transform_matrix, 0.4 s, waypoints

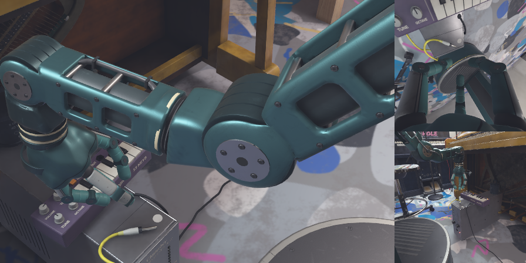R 411 -239 418, -54 -6 -84, -83 -9 55, 38, tips 0 -27 153, 24 14 153, -23 14 152. Camera 353 224 979, -10 -71 -69, -99 12 1
matrix: 0.103 -0.834 -0.542 0.411 -0.995 -0.086 -0.057 -0.239 0.001 0.545 -0.838 0.418; gripper: 0.038; thumb: 0.000 -0.027 0.153; index: 0.024 0.014 0.153; middle: -0.023 0.014 0.152

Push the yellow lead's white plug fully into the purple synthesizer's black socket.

matrix: 0.103 -0.834 -0.542 0.411 -0.995 -0.086 -0.057 -0.239 0.001 0.545 -0.838 0.377; middle: -0.024 0.014 0.153
